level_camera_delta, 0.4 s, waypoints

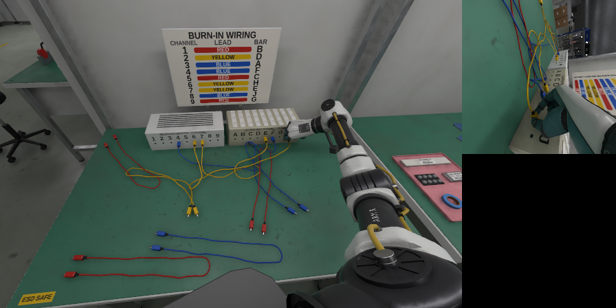R 268 562 635, -10 80 59, -99 -1 -16, 0, tips 16 36 124, 17 58 125, 7 45 63, -11 43 56, -22 42 51. Base. Head -25 44. Camera 1435, 1 73 69, 100 -2 0

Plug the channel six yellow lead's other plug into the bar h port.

R500499498500500500506t500496500i499504500m500501500r500500500l500500500 B500500500 E501500
